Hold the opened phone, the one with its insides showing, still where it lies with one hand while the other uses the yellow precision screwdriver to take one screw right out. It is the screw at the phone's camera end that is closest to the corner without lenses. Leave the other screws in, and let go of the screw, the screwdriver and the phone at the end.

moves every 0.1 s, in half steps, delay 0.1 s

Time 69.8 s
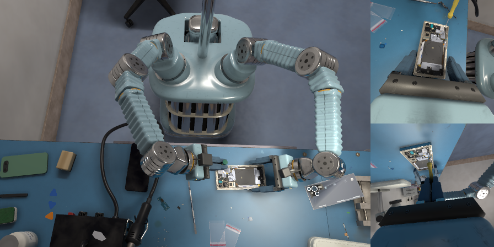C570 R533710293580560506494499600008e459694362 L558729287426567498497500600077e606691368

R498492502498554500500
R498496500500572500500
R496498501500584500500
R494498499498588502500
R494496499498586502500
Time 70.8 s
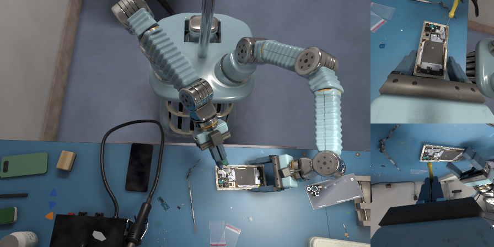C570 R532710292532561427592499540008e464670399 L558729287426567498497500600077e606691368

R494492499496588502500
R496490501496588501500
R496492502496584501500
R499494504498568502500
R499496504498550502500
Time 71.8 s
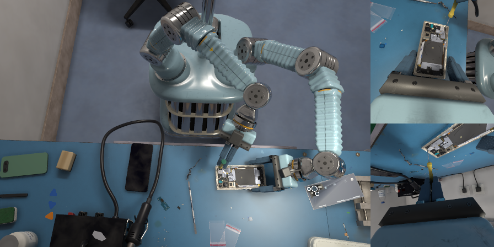C570 R531710292462559429588500453008e500675394 L558729287425567498497500600077e606691368

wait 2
R498498502
R498500502
R498500502
R498500502
R498502502
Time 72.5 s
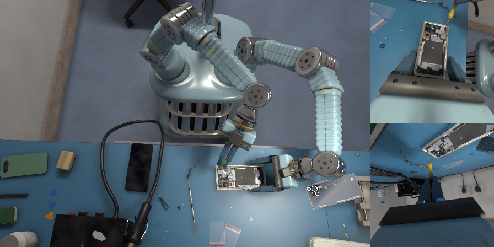C570 R531710292462559429589500454008e500675394 L558729287426567498497500600077e606691368

hold
R498504500500494500500
R498504500500486500500
R498504500500476500500
R498504500502470500500
R498504500502466500500
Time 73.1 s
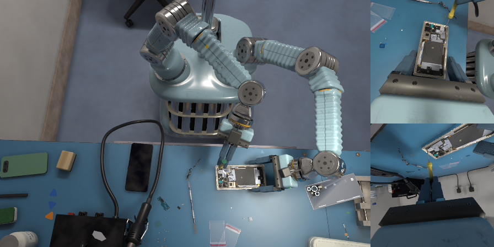C570 R531710292471558424593500464008e496673396 L558729287426567498497500600077e606691368

R498504500502466500500
R498504500502466500500
R498504500502466500500
R498504500502466502500
R498504500500466502500
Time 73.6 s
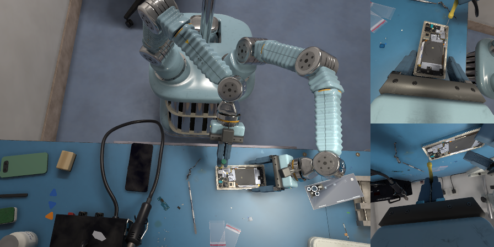C570 R531710292495559419600499493008e483669400 L558729287425567498497500600077e606691368

R498504500502466502500
R498504500502466500500
R500504500502466502500
R500504500500466502500
R500504500500466502500
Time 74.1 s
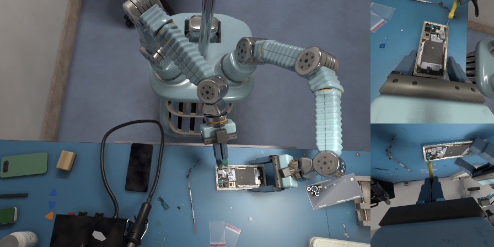C570 R531710292520559422597500525008e470669401 L558729287425567498497500600077e606691368

R498504500500466500500
R498504500502466500500
R498504500500466502500
R500504500500466502500
R500504500500466502500
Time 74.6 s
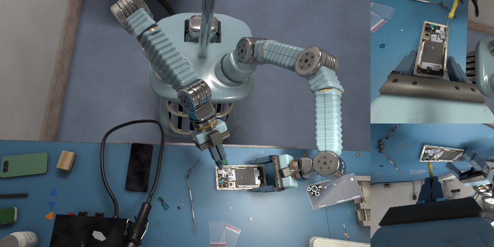C570 R532710292540559430587500550008e463670399 L558729287425567498497500600077e606691368

R500504500500468502500
R500504500500466502500
R500504500500466500500
R500504500500466500500
R500504500500466500500
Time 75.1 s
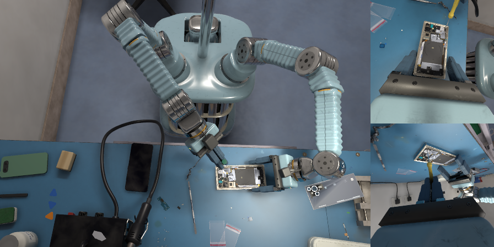C570 R532710292560560447567499574008e455674392 L558729287426567498497500600077e606691368

R500504500500466502500
R500504500498466500500
R500504502498466500500
R500504500500466500500
R500504500500464500500
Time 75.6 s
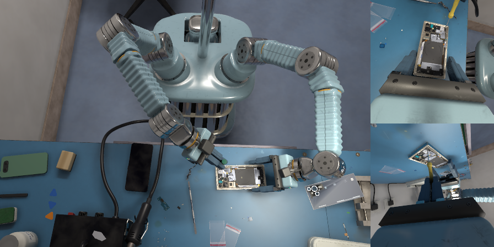C570 R532710293573560466542499591008e452679383 L558729287426567498497500600077e606691368

R500504500500464500500
R500504502498466500500
R500504502498466500500
R502504500498466500500
R502504500500466500500
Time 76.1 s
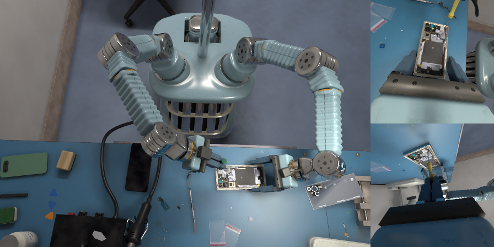C570 R532710293579559487516499599008e452685374 L558729287426567498497500600077e606691368

R502504500500468500500
R500504502498472500500
R500504502498480500500
R500504502498490500500
hold
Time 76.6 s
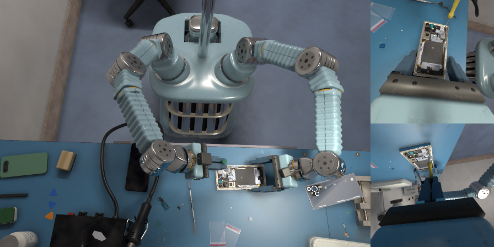C570 R532710293580559506493499600008e457694362 L558729287426567498497500600077e606691368

R500504500500498500500
hold
hold
hold
R500498500
R500492500498504500500
